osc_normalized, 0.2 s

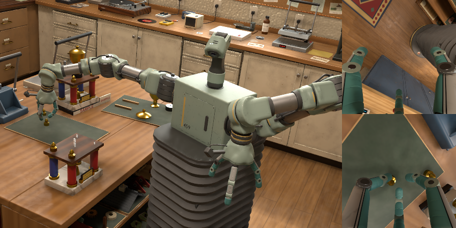R 294 -809 55, 1 -21 -98, -83 -55 11, 34, tips 0 -26 147, 21 12 146, -21 12 146. L 327 362 302, 0 0 -100, 0 -100 0, 142, tips 0 82 147, 71 -41 147, -71 -41 147. Base. Camera 1268 1001 1019, -65 -64 -41, -73 68 9

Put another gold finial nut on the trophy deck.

[-0.006, 0.062, 0.022, 0.152, 0.013, 0.000, 0.46, 0.000, 0.000, 0.000, 0.000, 0.000, 0.000, 0.000, 0.000, 0.000, 0.000, 0.000, 0.000, 0.000, 0.000, 0.000, -1.00, 0.000, 0.000, 0.000, 0.000, 0.000, 0.000, 0.000, 0.000, 0.000, 0.000, 0.000, 0.000]
